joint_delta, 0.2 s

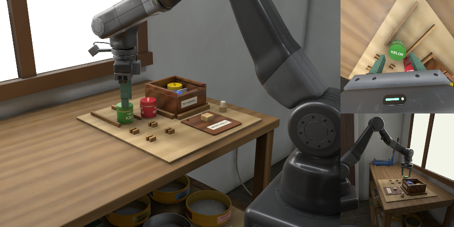R joints -3 43 71 1 65 -32, 630 -21 83, 0 0 -100, 57 -82 0, 66. Torso joints 373. Base. Camera -143 815 474, 55 -75 -36, -81 -59 -1

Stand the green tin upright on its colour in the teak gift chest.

R500511503499486501478 B500500500
